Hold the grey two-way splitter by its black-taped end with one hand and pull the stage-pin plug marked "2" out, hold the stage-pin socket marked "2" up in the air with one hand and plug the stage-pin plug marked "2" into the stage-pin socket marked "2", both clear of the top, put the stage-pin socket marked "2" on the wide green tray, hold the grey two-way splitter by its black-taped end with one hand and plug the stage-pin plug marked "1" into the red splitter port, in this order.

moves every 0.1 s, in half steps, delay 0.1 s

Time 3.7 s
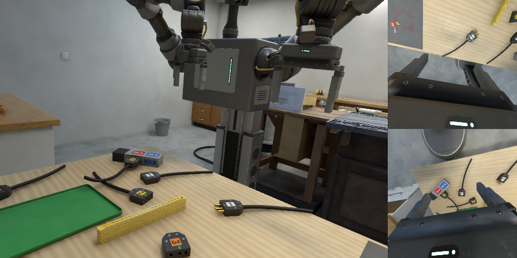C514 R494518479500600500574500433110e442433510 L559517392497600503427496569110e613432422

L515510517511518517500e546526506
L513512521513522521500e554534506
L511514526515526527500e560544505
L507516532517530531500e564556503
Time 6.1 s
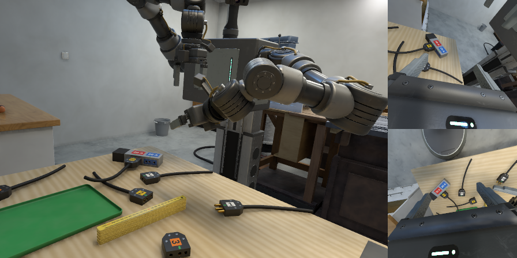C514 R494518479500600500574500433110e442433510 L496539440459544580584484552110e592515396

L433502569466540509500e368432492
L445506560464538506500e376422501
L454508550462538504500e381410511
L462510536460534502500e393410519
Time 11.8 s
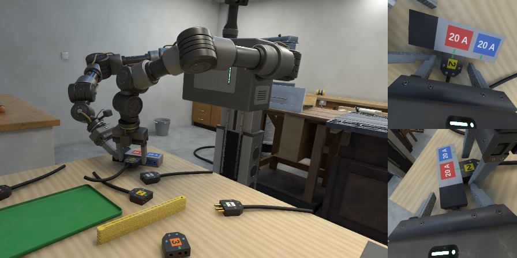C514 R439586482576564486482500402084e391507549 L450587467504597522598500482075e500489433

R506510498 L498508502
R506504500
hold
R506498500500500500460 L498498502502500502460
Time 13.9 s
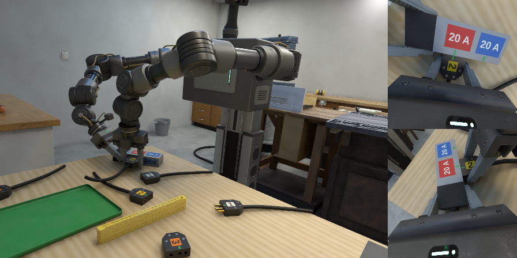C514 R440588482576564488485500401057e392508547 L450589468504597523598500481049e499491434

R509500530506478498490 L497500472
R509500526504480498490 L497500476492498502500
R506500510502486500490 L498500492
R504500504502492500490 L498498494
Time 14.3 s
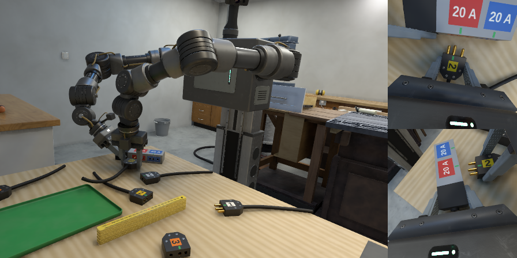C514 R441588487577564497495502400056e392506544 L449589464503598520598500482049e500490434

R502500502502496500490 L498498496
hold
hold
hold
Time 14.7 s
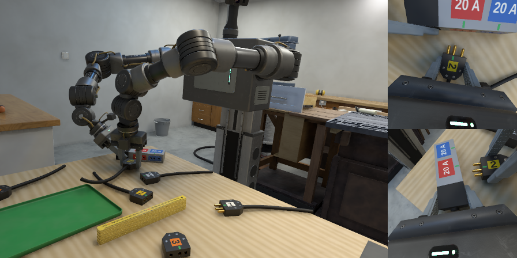C514 R441588487577564500498502400056e393506542 L449589463503598519598500482049e500490434

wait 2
R498500490500508500500 L499498488502500500500
R497500478498518500500 L497498478504500500500
R495500472496524500500 L495500470504500498500
R495500474496522500528 L495500470504500498500
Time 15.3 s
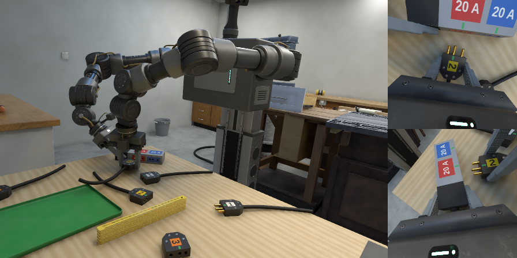C514 R440588484576564493490501400056e393507544 L449589460503598521598501482049e500490433

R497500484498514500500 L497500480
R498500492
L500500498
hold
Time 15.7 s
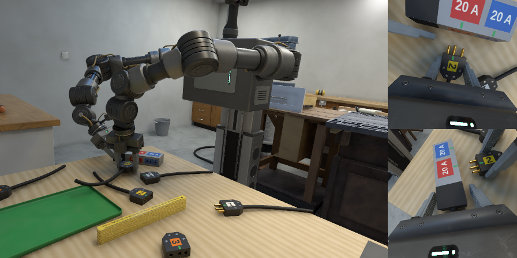C514 R440588482575564486482500402084e392509548 L448589457504597522598500482049e500491432

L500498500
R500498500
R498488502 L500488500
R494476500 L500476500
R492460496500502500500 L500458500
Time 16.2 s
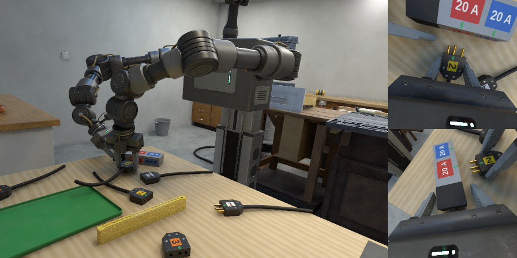C514 R440587482576564486482500402084e392509548 L448588457504597522598500482049e501490432

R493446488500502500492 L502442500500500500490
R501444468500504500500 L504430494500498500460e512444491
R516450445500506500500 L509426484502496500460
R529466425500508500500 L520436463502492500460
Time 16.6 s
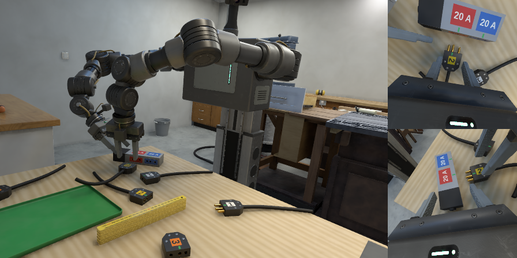C514 R438578479575564485481500402076e391503548 L448577457504597522598500483040e502482431

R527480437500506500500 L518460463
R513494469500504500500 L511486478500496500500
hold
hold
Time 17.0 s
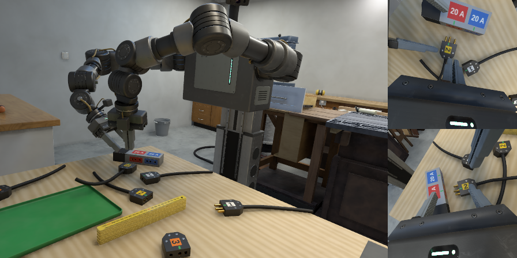C514 R443573467574564482477500403076e393503541 L451568450502597523599501487000e507476426

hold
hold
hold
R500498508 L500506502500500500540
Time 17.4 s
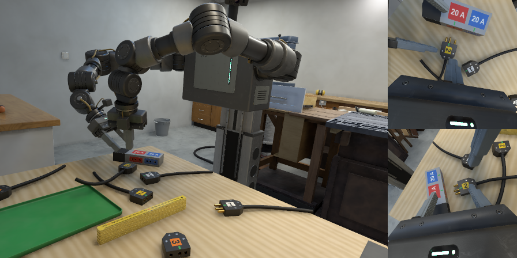C514 R443573468575564482476500403076e393503541 L451568451502597523599501487000e507476426

R495494520 L496512508500502500540
R490488536 L491520514500504500540
R490486542 L491528516500504500540
R492488538 L491532518500504500540
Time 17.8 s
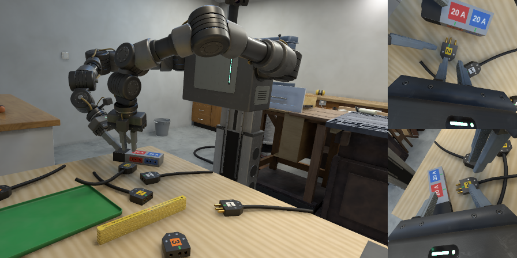C514 R442572471575564482476500403076e392502545 L450571452503597523599501485029e506477427

R495492526 L491532516500504500532
R497496514 L491526514500504500500
L494518508
hold
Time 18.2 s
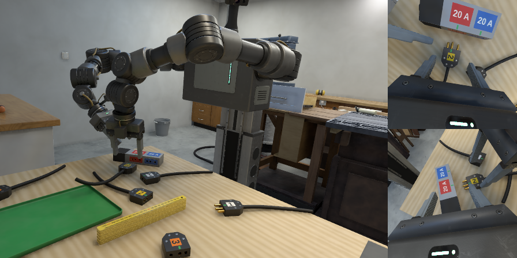C514 R441570477574564481476500403076e390501551 L448577455504597523599500483075e503482430

L500502500
R502498500
hold
L500502500
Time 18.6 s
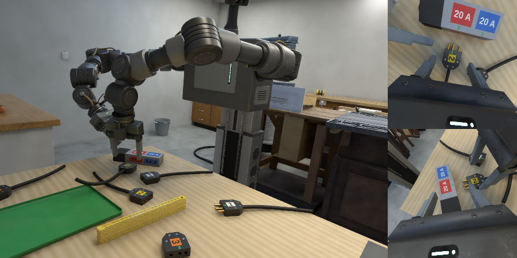C514 R441570477575564482476500403076e390501551 L448578456504597523598500482075e502483431

L500514502
L500530504
L502544506498500498500
L502550504
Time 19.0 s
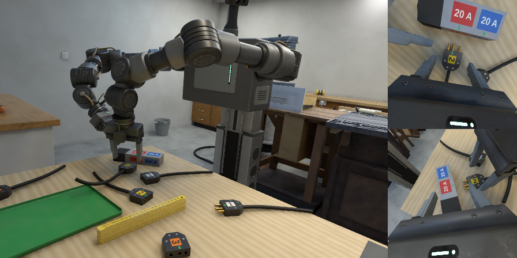C514 R441570477575564482476500403076e390501551 L448581456504597523598500482075e502485431

L500542504
L500528502
L500512502
hold
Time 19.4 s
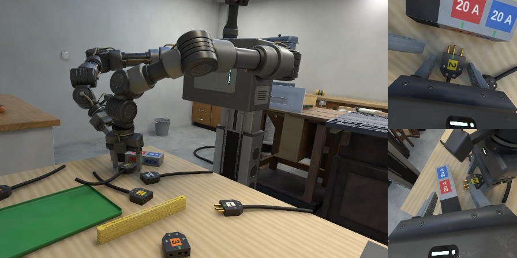C514 R441570477575564482476500403076e390501551 L448589457505597522598499482075e500491433

L500500500
L500500500500500500460
L500500500500500500460
L502500500500500500460
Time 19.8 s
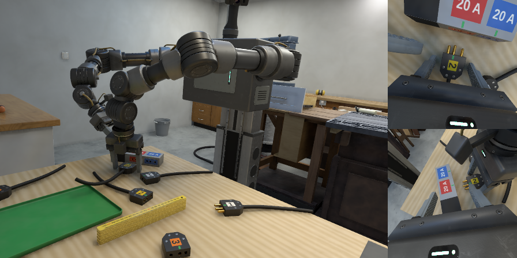C514 R441570477575564482476500403076e390501551 L448590457505597522598499482075e500492433

L502500500500500500460
L500500500500500500460
L500500500500500500490
L500500500500500500490
L500500500500500500490
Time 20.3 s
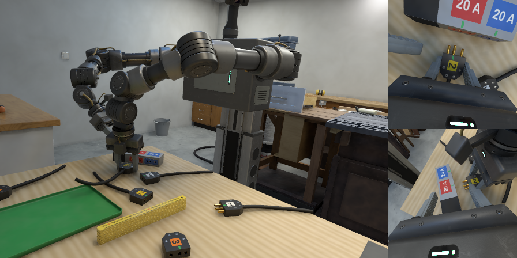C514 R441570477575564482476500403076e390501551 L448590457505597522598499482049e500492433

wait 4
L500488500
L500474500
L500450500
R502500498 L504434498
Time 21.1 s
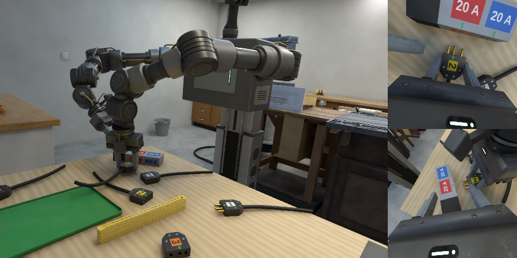C514 R441570477575564482476500403076e390501551 L448588457505597522598499482049e500490433

R507494488500502500500 L513424489500496500500
R511488470 L525424477502490500500e536442464
R522482445500504500500 L544434456502480500500e557446442
R531480421500506500500 L563448441502474500500
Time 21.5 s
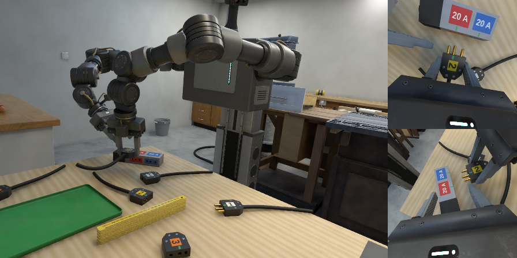C514 R442569475575564481475500403076e390501549 L450573455503598522599500486049e505480428

R538482406500510500500 L575464429504470500500
R540486398500510500500 L579472423504468498500
R542494398500510502500 L579480423504468498500
R541500396500510502500 L579484421502468498500
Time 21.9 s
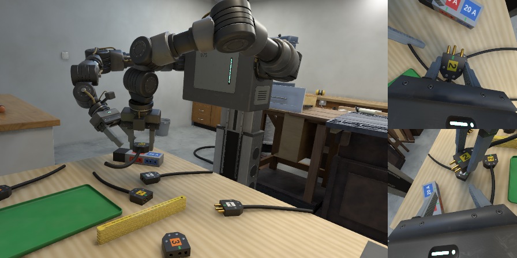C514 R449566457574564477470500405076e395501535 L464565441498597524600500506049e522474412

R541506396500510500500 L581488421502468500500
R541512396500510500500 L581490421502466500500e606498451
R542520398500510500500 L583494422502466500500e608496459
R540526402498510502500 L581494421502468500500e601498468
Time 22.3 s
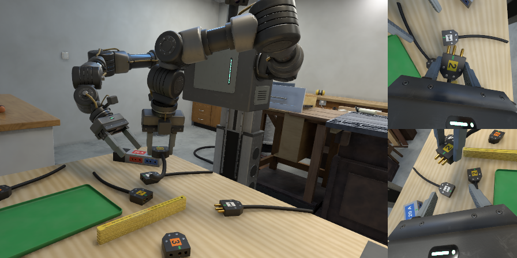C514 R457567435572564473464501407076e406503517 L480562425493597525596500529049e544474400

R536536409498510502500 L577496423502470500500e599502474
R530542419498510502500 L571496431502472500500
R521538441500508500500 L554498446502478500500
R512528462 L536498465500486500500
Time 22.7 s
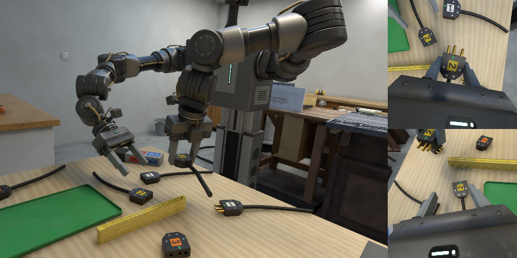C514 R465573417570564468458500409076e422508501 L496562410487596524587499549049e564474394

R505516484 L517498485500492500500
R500504496498502502500 L504498496
hold
R498500502
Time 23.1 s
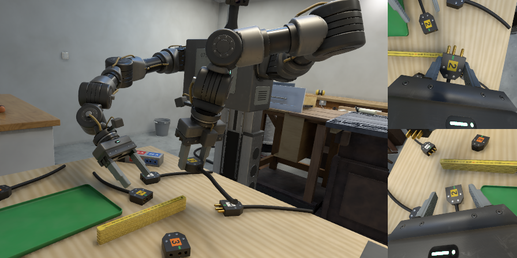C514 R467577412569564467457500410076e428510497 L501562405485596524583499555049e571475394

hold
R500502500
R502514498
R504528498
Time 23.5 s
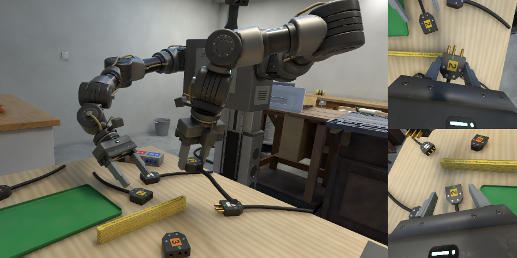C514 R467577412569565466456500410076e428510497 L501562405485596524583499555049e571475394

R508544496
R510548496
R512542497
R506526496
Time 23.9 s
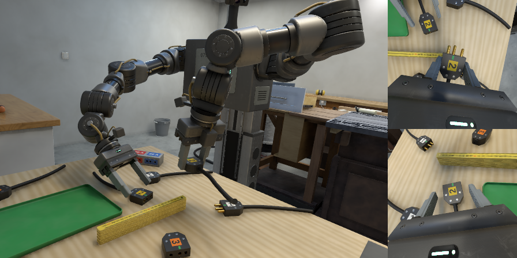C514 R468585411569565467456500410076e433515495 L501562405485596524583499555049e571475394

R504512498
hold
hold
R500500500500500498460
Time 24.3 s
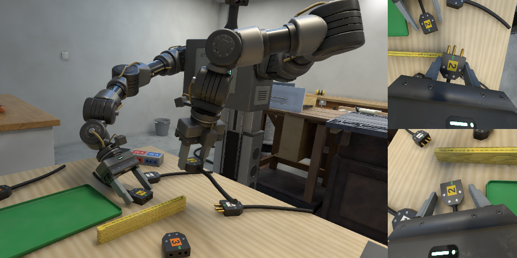C514 R469589410569565467456500410076e435517494 L501562405485596524583499555049e571475394

R500500500500500498460
R500500500500500500460
R500498502500500500460
R500498502500500500460
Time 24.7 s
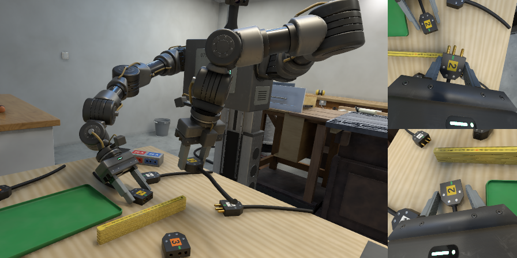C514 R469589410569564467456500410055e436517494 L501562405485596524583499555049e571475394

R500498500500500500490
R500500500500500500490
R500500500500500500490
hold
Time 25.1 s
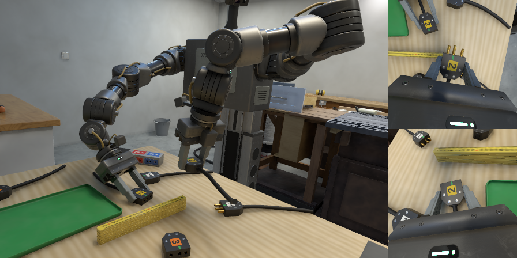C514 R469589410569564467456500410050e436517494 L501562405485596524583499555049e571475394

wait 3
R500488500 L495500512
R500476500 L489500526
R500456500 L478498545
R498440504 L469498561
